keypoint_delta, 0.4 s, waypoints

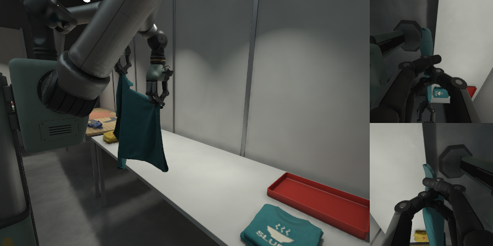R -105 77 719, 0 100 0, -74 0 -67, 0, tips 0 2 141, 23 -6 142, 0 16 150, -23 -6 141. L -324 -55 965, 0 100 0, 74 0 67, 0, tips 0 -2 142, 23 8 141, 0 -16 149, -23 7 141. Base. Camera 533, 0 22 98, 100 -1 0

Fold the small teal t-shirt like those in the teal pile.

R503501503503501503496500497t500512493i500500500m500477491r500499500 L503501503500501500500501500t500485490i500500499m500521492r500499500 B499500500
